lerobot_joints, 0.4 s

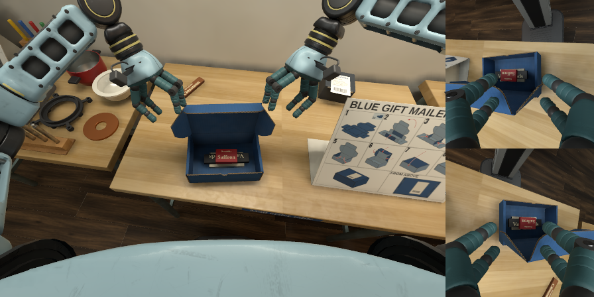R joints 106 45 -108 88 132 -87 -58, 445 -152 271, -37 36 -85, -4 91 40, 58, tips 19 -37 131, 19 37 131, -19 37 131, -19 -37 131. L joints 69 41 -57 92 107 -105 -41, 436 135 270, -36 -38 -86, 0 92 -40, 58, tips 18 37 131, 19 -37 131, -19 -37 131, -19 37 131. Torso joints 769. Base. Head 0 60. Camera 120 -1 631, 49 0 -87, -1 -100 0
{"right_j1.pos": 105.7, "right_j2.pos": 44.8, "right_j3.pos": -107.6, "right_j4.pos": 88.3, "right_j5.pos": 132.4, "right_j6.pos": -87.4, "right_j7.pos": -58.3, "right_grip.pos": 52, "right_thumb_x.pos": 18.6, "right_thumb_y.pos": -37.1, "right_thumb_z.pos": 130.8, "right_index_x.pos": 18.6, "right_index_y.pos": 37.3, "right_index_z.pos": 130.9, "right_middle_x.pos": -18.6, "right_middle_y.pos": 37.2, "right_middle_z.pos": 131.2, "right_ring_x.pos": -18.6, "right_ring_y.pos": -36.7, "right_ring_z.pos": 130.8, "left_j1.pos": 69.0, "left_j2.pos": 41.4, "left_j3.pos": -57.4, "left_j4.pos": 92.2, "left_j5.pos": 106.7, "left_j6.pos": -105.4, "left_j7.pos": -41.1, "left_grip.pos": 52, "left_thumb_x.pos": 18.3, "left_thumb_y.pos": 37.1, "left_thumb_z.pos": 130.8, "left_index_x.pos": 18.6, "left_index_y.pos": -36.7, "left_index_z.pos": 130.9, "left_middle_x.pos": -18.6, "left_middle_y.pos": -37.3, "left_middle_z.pos": 131.2, "left_ring_x.pos": -18.6, "left_ring_y.pos": 37.3, "left_ring_z.pos": 130.9, "t1.pos": 768.5, "forward.pos": 0.0, "left.pos": 0.0, "turn_left.pos": 0.0, "pan.pos": -0.5, "tilt.pos": 60.5}

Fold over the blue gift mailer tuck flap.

{"right_j1.pos": 105.6, "right_j2.pos": 44.4, "right_j3.pos": -107.6, "right_j4.pos": 87.9, "right_j5.pos": 132.3, "right_j6.pos": -87.4, "right_j7.pos": -58.3, "right_grip.pos": 53, "right_thumb_x.pos": 18.6, "right_thumb_y.pos": -36.5, "right_thumb_z.pos": 130.7, "right_index_x.pos": 18.6, "right_index_y.pos": 37.7, "right_index_z.pos": 131.2, "right_middle_x.pos": -18.6, "right_middle_y.pos": 37.2, "right_middle_z.pos": 131.3, "right_ring_x.pos": -18.6, "right_ring_y.pos": -36.9, "right_ring_z.pos": 130.8, "left_j1.pos": 68.9, "left_j2.pos": 41.7, "left_j3.pos": -57.4, "left_j4.pos": 92.2, "left_j5.pos": 106.6, "left_j6.pos": -105.4, "left_j7.pos": -41.5, "left_grip.pos": 52, "left_thumb_x.pos": 18.3, "left_thumb_y.pos": 36.9, "left_thumb_z.pos": 130.8, "left_index_x.pos": 18.6, "left_index_y.pos": -36.9, "left_index_z.pos": 130.8, "left_middle_x.pos": -18.6, "left_middle_y.pos": -37.1, "left_middle_z.pos": 131.2, "left_ring_x.pos": -18.6, "left_ring_y.pos": 38.1, "left_ring_z.pos": 130.6, "t1.pos": 768.5, "forward.pos": 0.0, "left.pos": 0.0, "turn_left.pos": 0.0, "pan.pos": -0.5, "tilt.pos": 60.5}
